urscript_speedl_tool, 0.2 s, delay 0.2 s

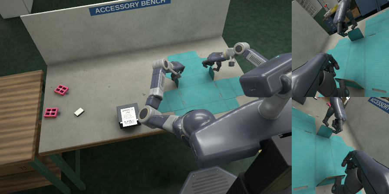R 330 1104 1043, -13 99 4, -93 -14 34, 18, tips 19 25 104, 16 73 108, 6 44 74, -10 40 66, -21 39 59. L 127 1104 995, 9 99 10, -69 13 -71, 18, tips 19 -25 104, 17 -73 108, 6 -43 74, -10 -40 66, -22 -39 59. Base. Camera 1172, -5 79 61, 100 6 0

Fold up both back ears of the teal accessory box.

speedl(in_tool([0.044, 0.062, 0.094, 0.02, -0.03, 0.26]), a=5) # right
rq_move(201) # right
set_thumb([-0.006, -0.010, 0.007]) # right
set_index([0.000, 0.000, 0.000]) # right
set_middle([0.000, 0.000, 0.000]) # right
set_ring([0.000, 0.000, 0.000]) # right
set_little([0.000, 0.000, 0.000]) # right
speedl(in_tool([0.047, -0.063, 0.097, -0.01, -0.05, -0.26]), a=5) # left
rq_move(200) # left
set_thumb([-0.008, 0.009, 0.003]) # left
set_index([0.000, 0.000, 0.000]) # left
set_middle([0.000, 0.000, 0.000]) # left
set_ring([0.000, 0.000, 0.000]) # left
set_little([0.000, 0.000, 0.000]) # left
set_base([0.000, 0.000, 0.00])
